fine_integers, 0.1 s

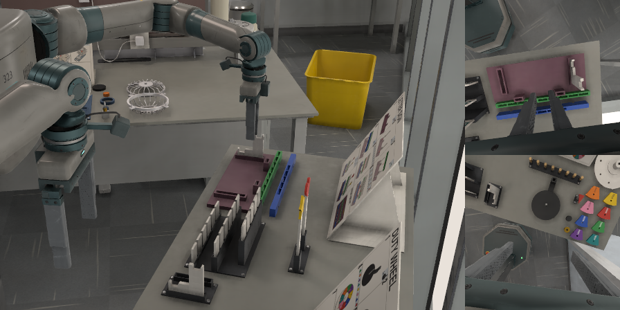R 363 -381 333, 0 0 -100, 0 -100 0, 128. L 605 419 154, 0 0 -100, 16 99 0, 26. Base. Camera 682 -1197 921, -7 88 -46, 100 9 2
36281,-38070,33336,31411,-4,-43,12800,60505,41856,15396,2569,31264,43,2610,0,0,0

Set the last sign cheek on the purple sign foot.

36252,-38051,33348,31409,-5,-37,12800,59229,34249,15200,2579,31297,-53,2610,6,-11,-4
